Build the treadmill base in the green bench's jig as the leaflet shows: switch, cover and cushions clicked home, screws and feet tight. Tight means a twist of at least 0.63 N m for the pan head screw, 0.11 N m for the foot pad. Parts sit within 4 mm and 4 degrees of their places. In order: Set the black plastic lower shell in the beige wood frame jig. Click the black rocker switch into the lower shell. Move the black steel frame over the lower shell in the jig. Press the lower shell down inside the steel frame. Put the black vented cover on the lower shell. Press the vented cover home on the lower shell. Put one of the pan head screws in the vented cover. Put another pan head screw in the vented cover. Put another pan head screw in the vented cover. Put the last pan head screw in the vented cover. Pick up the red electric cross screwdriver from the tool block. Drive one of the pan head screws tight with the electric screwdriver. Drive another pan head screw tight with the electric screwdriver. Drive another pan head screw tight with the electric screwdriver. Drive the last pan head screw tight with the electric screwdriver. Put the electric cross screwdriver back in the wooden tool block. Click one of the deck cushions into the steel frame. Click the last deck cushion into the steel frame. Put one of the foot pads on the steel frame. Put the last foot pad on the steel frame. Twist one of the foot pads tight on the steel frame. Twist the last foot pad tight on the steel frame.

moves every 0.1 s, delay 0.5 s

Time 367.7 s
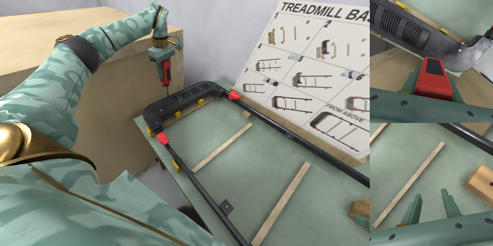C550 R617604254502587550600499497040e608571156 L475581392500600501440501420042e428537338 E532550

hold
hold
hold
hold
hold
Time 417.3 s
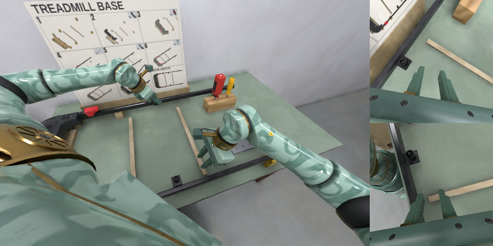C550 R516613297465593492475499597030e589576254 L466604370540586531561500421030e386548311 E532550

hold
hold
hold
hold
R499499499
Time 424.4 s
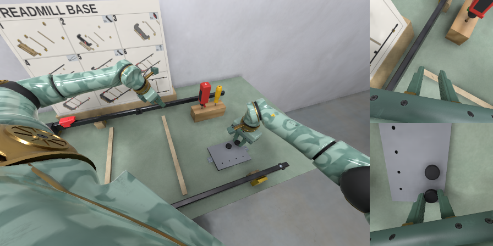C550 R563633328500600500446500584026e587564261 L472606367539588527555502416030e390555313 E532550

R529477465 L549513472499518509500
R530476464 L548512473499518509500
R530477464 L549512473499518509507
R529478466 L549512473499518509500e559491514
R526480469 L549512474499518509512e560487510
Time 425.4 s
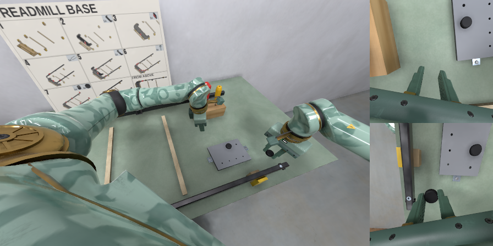C550 R584615304501600501445499583026e614554238 L522620340518598505492506401030e440572333 E532550

L521505488500508503500
L510502494500504501500
hold
hold
hold
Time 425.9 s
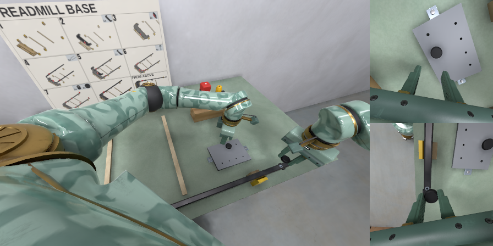C550 R590610297500600501445499583026e619551230 L546626327503600500461501408042e472567330 E532550

L499505500
L499510500
L499515500
L499517500
L499516500
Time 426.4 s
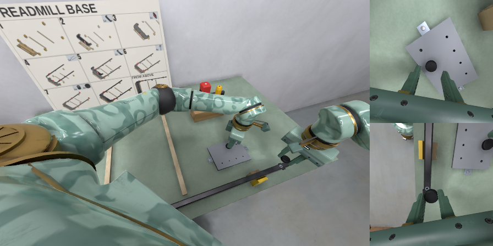C550 R590610297500600501445499583026e619551230 L552628324499600500454500411042e480566327 E532550

L500511500
L500505500
hold
hold
L500499499500500500460
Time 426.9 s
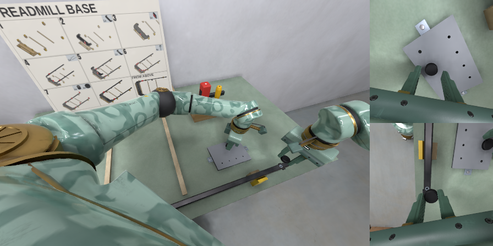C550 R590610297500600501445499583026e619551230 L551633324500600500454499411042e480569326 E532550

L500500499500500500460
L500500500500500500466
L499500500
hold
hold
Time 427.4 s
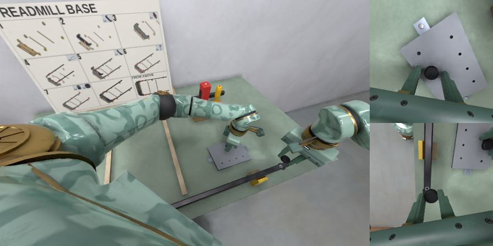C550 R590610297500600501445499583026e619551230 L551636324500600500454500411042e480570325 E532550

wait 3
L500500500
hold
hold
L500496500
L500492500
L500488500
L499486500
L496487503
L490488506
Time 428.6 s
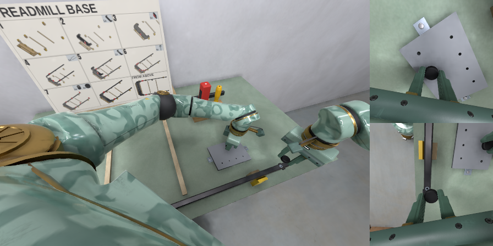C550 R590610297500600501445499583026e619551230 L551637325500600500454499411026e480570325 E532550

L482485512
L476480518e475491513
L470476522
L467474524
L468474523
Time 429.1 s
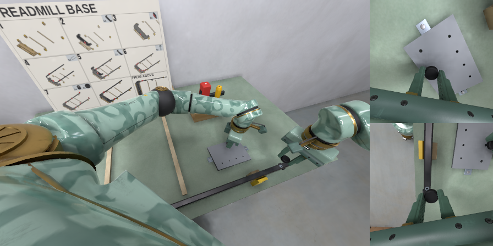C550 R590610297500600501445499583026e619551230 L551631325500600500454500411026e479567327 E532550

L472477520
L479482515
L486488510
L493494505
hold
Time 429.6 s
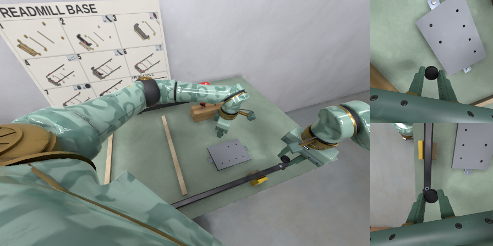C550 R590610297500600501445499583026e619551230 L538621335500600500454500411026e466562334 E532550

hold
hold
B501500500
B502498499
B505496498
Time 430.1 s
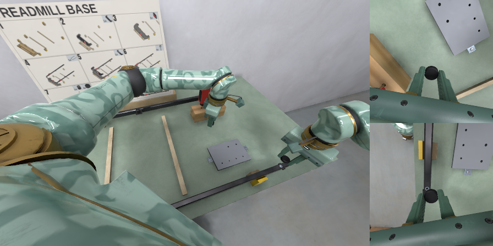C550 R590610297500600501445499583026e619551230 L529613342500600500454500411026e457556337 E532550

B507495496
B510493495
B512491494
B514489493
B516488492
B519486491
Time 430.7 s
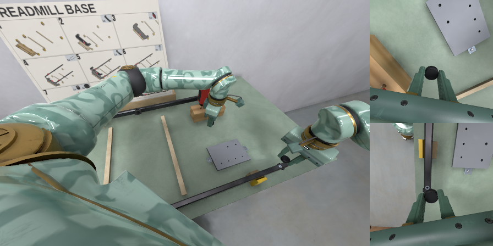C550 R590610297501600501445499583026e619551230 L529613342500600500454500411026e457556337 E532550

B520485490
B521484490
B523483489
B524482488
B525482488
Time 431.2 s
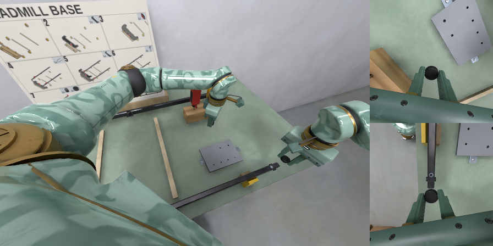C550 R590610297501600501445499583026e619551230 L529613342500600500454500411026e457556338 E532550

B525481488
B525481488
B525481488
B525481488
B524482488
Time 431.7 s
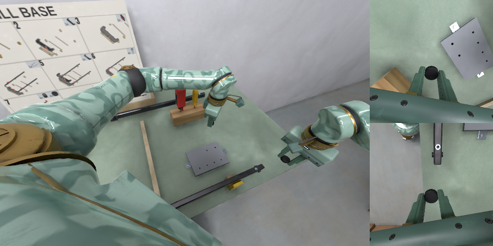C550 R590610297501600501445499583026e619551230 L529613342500600500454500411026e457556337 E532550

B523482488
B522483489
B521484490
B520486490
B518487491
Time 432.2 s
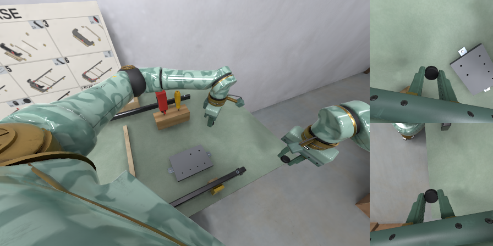C550 R590610297500600501445499583026e619551230 L529613342500600500454499411026e457556337 E532550

B515488493
B513490494
B511492494
B509494495
B506495497
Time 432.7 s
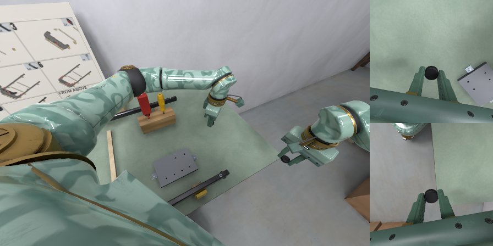C550 R590610297500600501445499583026e619551230 L528613342500600500454499411026e457556337 E532550

B504497499
hold
hold
hold
hold
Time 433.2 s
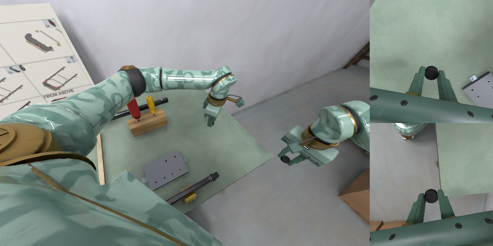C550 R590610297500600501445499583026e619551230 L528613342500600500454499411026e457556337 E532550

hold
hold
R493499498500498500500 L494499504500498500500
R484499497500494500500 L487499509500494500500
R470499495500490500500 L476499518500490500500
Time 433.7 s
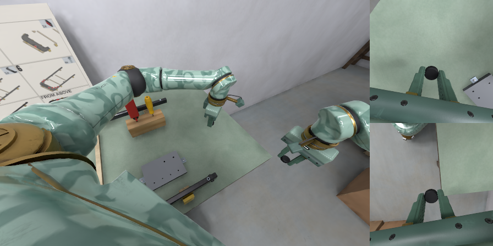C550 R590610297501600501445499583026e619551230 L529613342500600500454500411026e457556337 E532550

R458499493500486500500 L466500526500486500500
R450499492500483500500 L459500532500483500500
R447499491500482500500 L457500535500481500500
R446500490499482500500 L457499536500481500500
R445500490499481501500 L456499536500481500500
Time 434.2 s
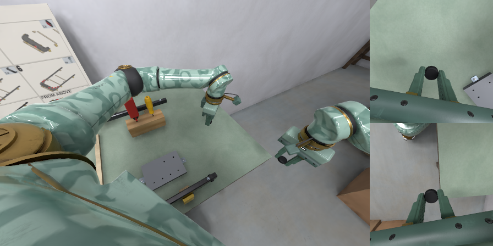C550 R585610296500600501440499580026e619551231 L525613344500600500459500409026e454556338 E532550

R445499491500481501500e478505528 L456500535500482501500
R445499491500482501500e474506529 L456500535500482501500
R446501491500482500500 L457499536501481500500
R447504491500482500500 L457499536501481500500
R450508491500483501500 L456500535501481500500
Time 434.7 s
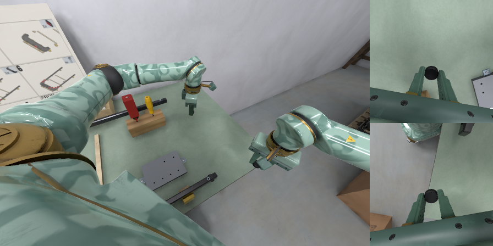C550 R559610292501600501419500558026e613551240 L504613362500600499489499401026e438555338 E532550

R456511492499484501500 L457500535501482501500
R467510494500488501500 L460502533501483501500
R479508496500490500500 L464505530501484501500
R490505498500483500500e491501505 L473506522500488500500
R497501500500473500500e498496502 L483505514500488500500
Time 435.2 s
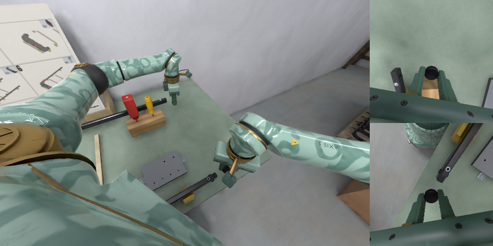C550 R532611287501600501404500529026e599553256 L482613380500600499523499403026e426554336 E532550

R500499500500470501500 L492503507501474501500
R500499499500472500500 L498501502501456501500
R500500499500481500500 L501500500501447500500e501509499
R500500500500490500500 L500500499500445500500
L500500499500445500500
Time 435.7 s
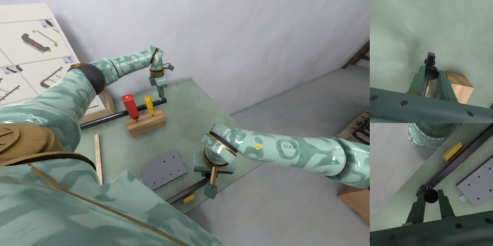C550 R519616285500600500400500501026e588555263 L464615395500600499549499413026e425553335 E532550

L501499499500445500500
R500499499 L500499499500445501500
L500499499500444501500
L500499500500444500500
L500500499501444500500
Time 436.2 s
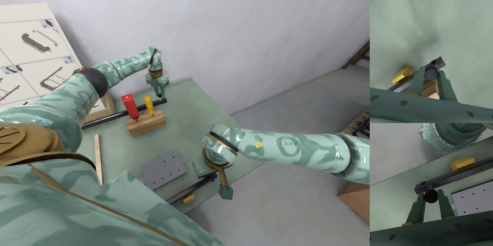C550 R519616285500600500406500466026e588551264 L463616396500600499597500476026e425556335 E532550

L500500499500445500500
L500499499500445500500e501501500
L500499499500445500500
L500499500500444500500e500499500
L500500499500444500500
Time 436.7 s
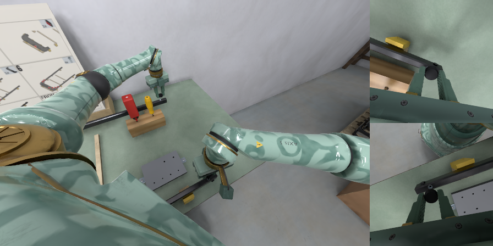C550 R519615285500600500406500466026e588551264 L463616396500600499573501569026e426559335 E532550

L500499500500445500500e500499500
L500500499500447500500e499497501
L500499500500452500500
L500499499500468500500
L500499499500484500500
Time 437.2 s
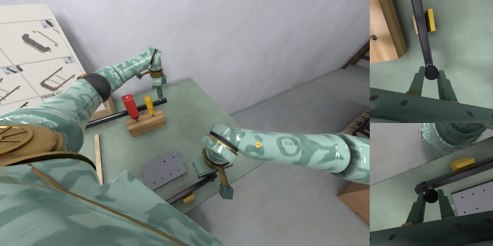C550 R519616285500600500406500466026e588551264 L463616396500600499481501598026e426560334 E532550

L499500499500494500500
hold
hold
hold
hold
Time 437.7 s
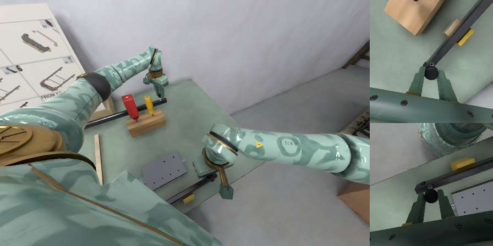C550 R519615285500600500406500466026e588551264 L463616396500600499418500558026e426560334 E532550

hold
L501498499
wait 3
R500501498 L499501499
R501502497 L498502497
R502503495 L497503496
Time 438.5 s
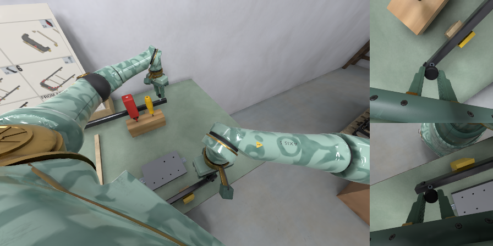C550 R519615285500600500406500466026e588551264 L463616396500600499417501555026e426560334 E532550

R502503494 L497503495
R501505495 L498504496
R501505498 L499505498
R500506499 L500505499
R500505500 L500505499
R500504499 L499505499
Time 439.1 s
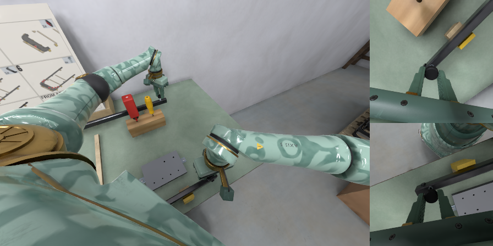C550 R520616284500600500406500466026e589552263 L462617395500600499417500555026e425560334 E532550

R500502499 L499505499
R500502499
hold
hold
R500502499500523500500 L499502498499523500500
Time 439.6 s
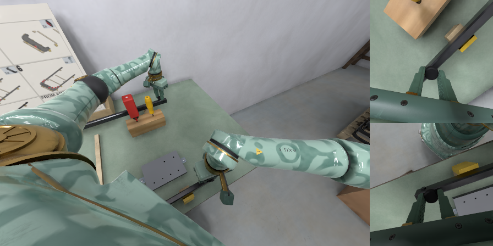C550 R520619283500600500406500466026e589553263 L462619394500600500417500555026e424562333 E532550

R500502499500546500500e501520495 L499502498500546500500
R500502499500557500500 L499502498500557500500
R500502499500558500500 L499502499499558500500
R500502499500559500500 L499502499500558501500
R500502499499559500500 L499502499500558501500
R499502499499558500500e499510497 L499502499500558501500
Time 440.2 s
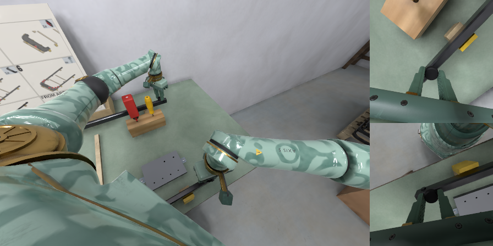C550 R520619283500600501403500476026e589554263 L462620395500600500423501564026e424562333 E532550

R499502499500558500500e500501499 L499501499500559500500
R499502499500558500500e500500500 L499501499500559500500
R499502499500559500500e500504499 L499501499500559500500
R499502499500559500500e500503499 L499501499500558500500
R499502500500559500500e500502499 L499501499500558500500
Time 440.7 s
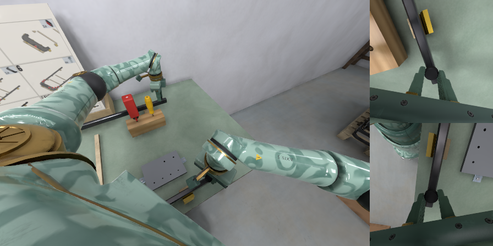C550 R520619283500600501430500571026e589564260 L462620395500600499515500599026e423558334 E532550

R499501500500558500500e501502499 L499501500500558500500
R499501500500558500500e501501500 L500501500500558500500
R499501500500558500500e501500500 L500501500500558500500
R499501500500559500500e500502499 L500500500500558500500
R499501500500559500500e500502499 L500500500500558500500
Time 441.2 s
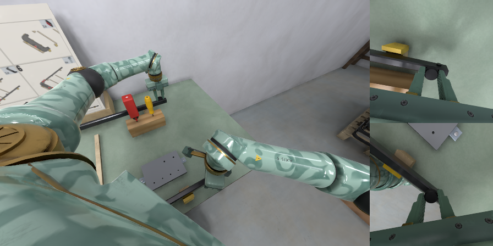C550 R520619283500600500526500597026e588565260 L462620394500600499593500537026e423555335 E532550

R500501500500558500500e500502499 L500500500500558500500
R500501500500558500500e500501499 L500500500500558500500
R500501500500559500500e501500500 L500500499500558500500
R500501500500559500500e500500500 L500500499500557500500
R500501500500558500500e501500500 L500500499500557500500
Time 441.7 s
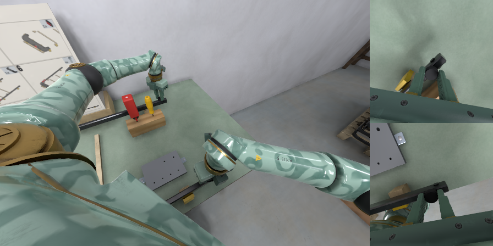C550 R520619283500600500596500527026e589565260 L462620394500600499579500438026e423553335 E532550

R500501500500558500500e500502499 L500500499500558500500
R500501500500558500500e500501499 L500500499500558500500
R500500500500559500500e500501499 L500499499499558500500
R500500500500555500500 L500499499500554500500
R500500500500535500500 L500499499500535500500
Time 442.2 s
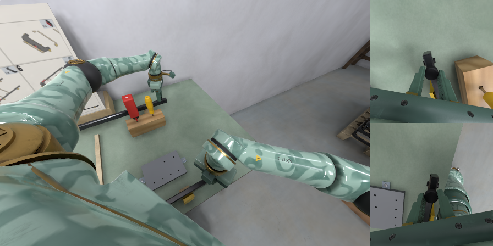C550 R520619283500600500572500431026e589565260 L462620394500600500487500401026e423551335 E532550

R500500499500514500500
hold
hold
hold
hold
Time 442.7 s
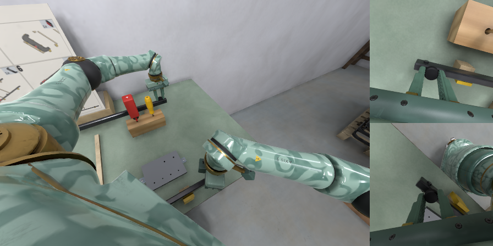C550 R520620283500600500478500402026e588567259 L462620394500600500409500459026e423549336 E532550

R500500499500500500514 L500499499500500500514
hold
hold
R500500500
R500500500500487500500 L499500500500488500500
R500499500500465500500 L500499500500466500500
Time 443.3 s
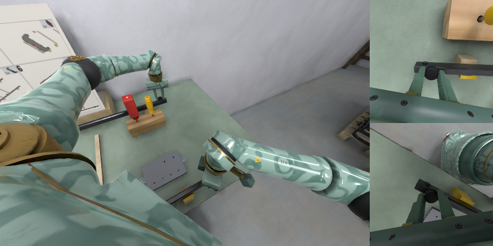C550 R520620283500600500466500406026e588568259 L462620394500600500405500470026e423549336 E532550

R500499500500449500500 L500499499500449500500
R500499500500443500500 L500499499500443500500
R500499499500442501500 L499499499500442500500
R500498499500442501500 L500499500500442500500
R500499499500442500500 L500499500500442500500
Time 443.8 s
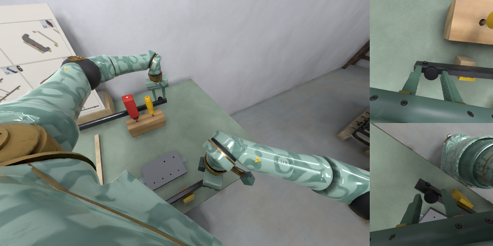C550 R520620283500600500479500402040e588568259 L462620394500600500409500459040e423549336 E532550

R500499500501443500500 L500499500500442500500
R500499500501443500500 L500499499500442500500
R500498500500442500500 L500499499500442500500
R500499500500442500500 L500499499501442500500
R500499500500443501500 L500500500500442501500
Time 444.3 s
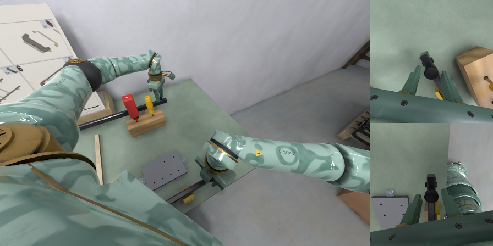C550 R520620283500600500565500424040e589557262 L462620394500600499477499403040e423550335 E532550

R500499499500443500500 L500500499500442500500
R500499499500442500500 L500500499500443500500
R499499499500442500500 L499500499500443500500
R500500500500442500500 L500499500500442500500
R500500500500443500500 L501499500500442501500
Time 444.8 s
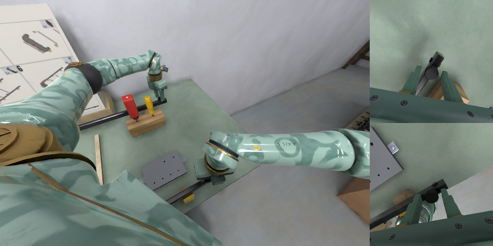C550 R520620283500600500596500527040e587545265 L462620394500600499579500439040e423552335 E532550

R500499500500443500500 L500500500500443501500
R500499500500442500500 L500500499500442500500
R500500500500442500500 L499500499500442500500
R500500499500442500500 L500500499500442500500
R500500499500443500500 L500500499500442500500
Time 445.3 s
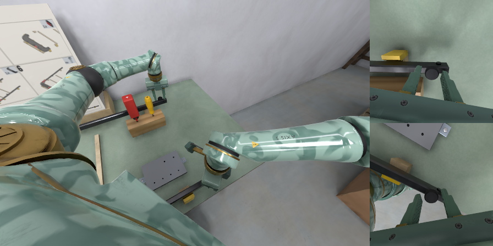C550 R520620283500600500525500597040e584536267 L462620394500600499593500537040e423555335 E532550

R500500499500443500500 L500500500500443501500
R499500500500442500500 L500500499500442501500
R499500500500442500500 L500500499500442500500
R500500500500442500500 L500500499500442500500
R500500499500455500500 L500500499500455500500
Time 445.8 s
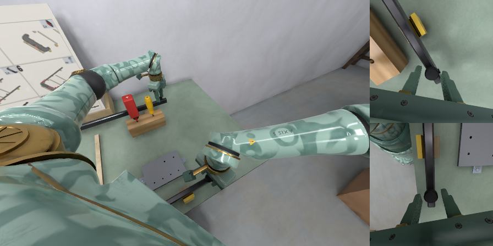C550 R520620283500600501430500571040e581528267 L462620394500600499515501599040e423557334 E532550

R500500499500477500500 L500500500500477500500
R500499500
R500499500
R500499500500500500500
L500499499
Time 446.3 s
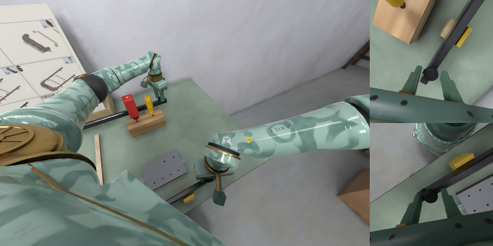C550 R520620283500600500403500477040e577523268 L462620394500600499423501564040e424560334 E532550

hold
R500500499500500500460 L500499499500500500460
hold
hold
hold
R500500499500513500500 L500500500500512500500
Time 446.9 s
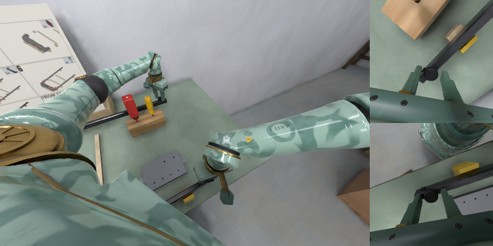C550 R520620283500600500406500466040e576522268 L462620394500600499417501555040e424561333 E532550

R500500499500535500500 L500500500500534500500
R500500499500551500500 L500500500500551500500
R499500499500557500500 L500499500500557500500
R499500499500558500500 L500499500500558500500
R499500499499559500500 L500499499500558499500
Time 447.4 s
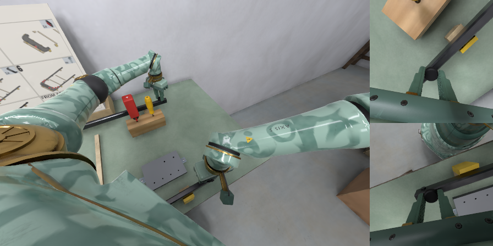C550 R520620283500600500406500467026e576522268 L462620394500600499417501556026e424561333 E532550

R499500499499559500500e510517499 L501499499500558499500
R499500499500558500500 L501499499500558500500
R499500499500558501500 L501499499500558500500
R498500500500559501500 L501499499500558499500
R498500500500559501500 L500499498500558499500
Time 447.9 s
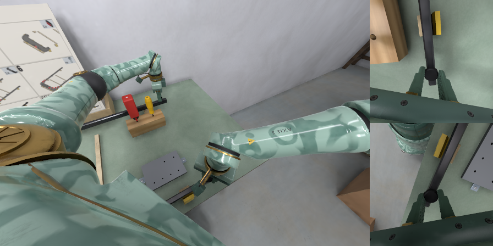C550 R520620283500600501416500555026e579525268 L462620395500600499494501600026e424558334 E532550

R498500500500558501500 L500499498500558500500
R499500500500558501500 L500499498500558500500
R499500500500559501500 L500499498499558500500
R499500500500559501500 L500499498499558500500
R499500501500558501500 L500499498500558500500
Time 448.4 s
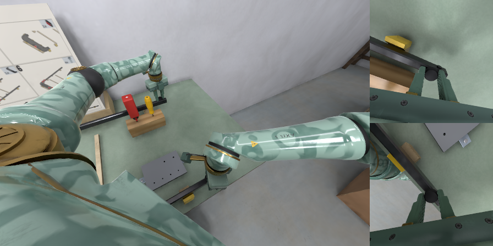C550 R520620283501600500505500600026e583533267 L462620395500600500583501555026e423555335 E532550

R499500501500558501500 L499499498500558500500
R499500501500559501500 L499499498499557500500
R499500501500559501500 L499498498499558500500
R500500500500558500500 L499498498500558500500
R500500500500558500500 L499498499500558500500
